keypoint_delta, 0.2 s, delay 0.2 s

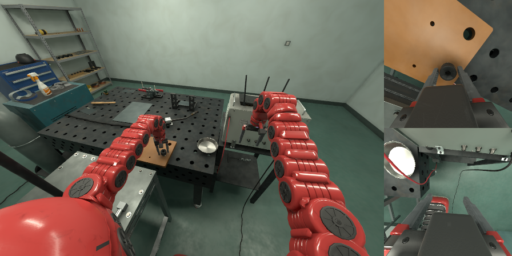R 315 527 486, 0 100 0, 97 0 -25, 80. L -194 693 550, 0 100 0, 93 0 36, 48. Camera 741, 0 65 76, 100 0 0

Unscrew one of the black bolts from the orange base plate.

R500500500500500500500500500 L499499499489500432514501570
